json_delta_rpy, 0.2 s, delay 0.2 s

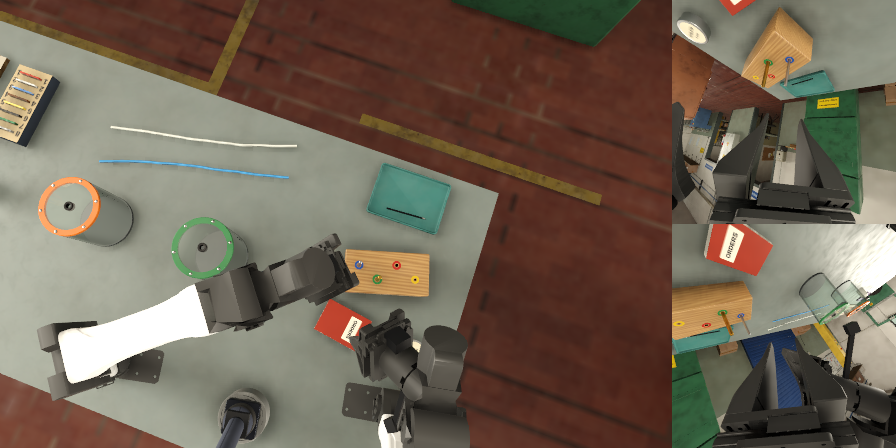R 201 -205 215, 46 61 -65, -53 78 35, 29. L 309 -137 206, 39 -58 -72, 83 56 0, 39. Camera 245 -153 997, 19 3 -98, 16 -99 0

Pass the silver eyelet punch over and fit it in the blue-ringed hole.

{"done": true}
